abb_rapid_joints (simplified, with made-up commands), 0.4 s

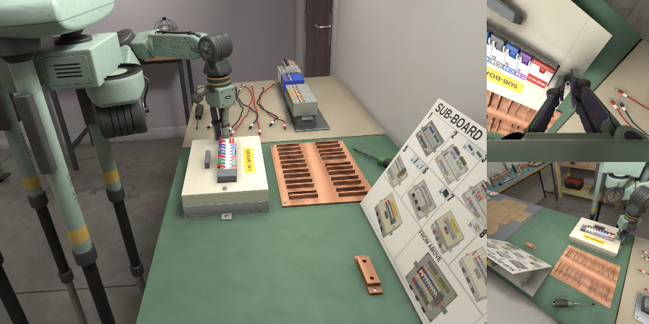R joints -105 102 69 143 -114 -92 -73, 459 133 83, 0 0 -100, -53 85 0, 9. Torso joints 615. Base. Camera 521 -891 527, -1 88 -47, 100 -2 -6
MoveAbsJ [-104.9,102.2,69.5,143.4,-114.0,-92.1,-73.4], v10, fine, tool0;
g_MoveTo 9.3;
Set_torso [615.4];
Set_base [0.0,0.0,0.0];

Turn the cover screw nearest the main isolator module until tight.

MoveAbsJ [-103.5,96.2,68.0,143.0,-111.7,-97.8,-22.3], v60, fine, tool0;
g_MoveTo 0.0;
Set_base [-0.2,0.0,0.0];
